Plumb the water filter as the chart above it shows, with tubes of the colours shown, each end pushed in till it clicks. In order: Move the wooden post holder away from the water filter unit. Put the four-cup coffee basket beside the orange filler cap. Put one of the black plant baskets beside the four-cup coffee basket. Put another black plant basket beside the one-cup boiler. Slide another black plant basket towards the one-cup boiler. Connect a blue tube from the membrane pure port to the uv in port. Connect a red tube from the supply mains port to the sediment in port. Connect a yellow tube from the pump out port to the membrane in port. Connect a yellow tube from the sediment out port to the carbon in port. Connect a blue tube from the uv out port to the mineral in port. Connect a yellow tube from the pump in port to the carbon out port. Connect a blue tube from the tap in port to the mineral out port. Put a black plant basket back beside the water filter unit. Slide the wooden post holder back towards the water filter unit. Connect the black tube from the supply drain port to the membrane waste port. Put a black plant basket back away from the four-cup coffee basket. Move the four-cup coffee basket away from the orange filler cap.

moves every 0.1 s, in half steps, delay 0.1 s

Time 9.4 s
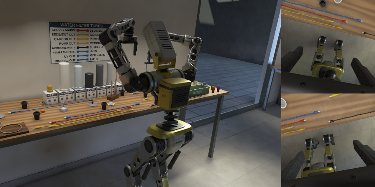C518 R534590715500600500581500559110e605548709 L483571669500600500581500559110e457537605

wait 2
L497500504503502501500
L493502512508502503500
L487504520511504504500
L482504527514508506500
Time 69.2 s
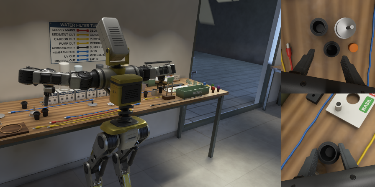C518 R561670812508587549599500484046e564601716 L350659642484599494464500593060e353592574

R500510500500500500514
R500506500
hold
hold
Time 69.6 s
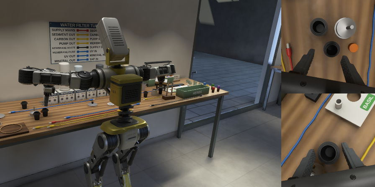C518 R561672812508587549599500484060e564601717 L350659642484599494464500593060e353592574

hold
hold
R499488494
R498476487
R496462482498498501500
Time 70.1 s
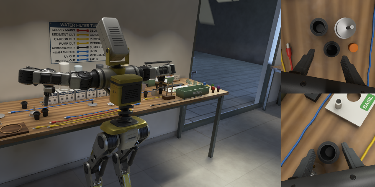C518 R561672811508587549599500484060e564601716 L350659642484599494464500593060e353592574

R494454478498498501508
R489458478496500500500
R481470480492500502500
R460482468486500503500 L500500500
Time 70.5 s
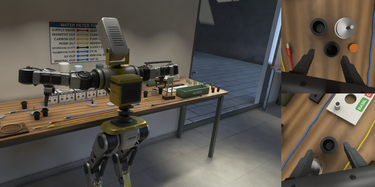C518 R560663807508587548599500484068e569600711 L350659642484599494464500593060e353592574

R440492451483500502500
R426494440481500503500
R422496436479500503500
R418498433479500503500
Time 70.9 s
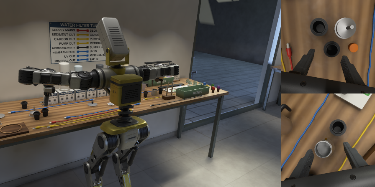C518 R548660797506593537599499485068e570600710 L350659642484599494464500593060e353592574

R418496433480500505500
R425496439480500505500
R433496446481500503500
R449498460487500502500
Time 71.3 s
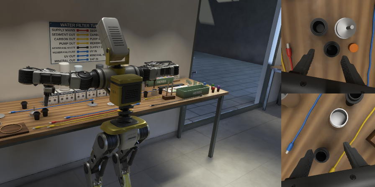C518 R531659783504597524599500484068e570599711 L350659642484599494464500593060e353592574

R469500477492500502500
R488500488
R496500497
hold
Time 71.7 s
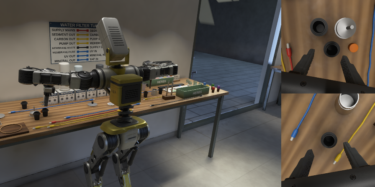C518 R523658777503599517599500484068e568599712 L350659642484599494464500593060e353592574

hold
R501508502
R504520505
R506534508
R507544510
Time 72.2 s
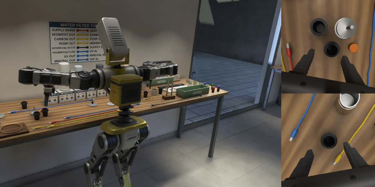C518 R523660777503599517599500484068e568599713 L350659642484599494464500593060e353592574

R505546511
R504542507
R503532505
R500522504
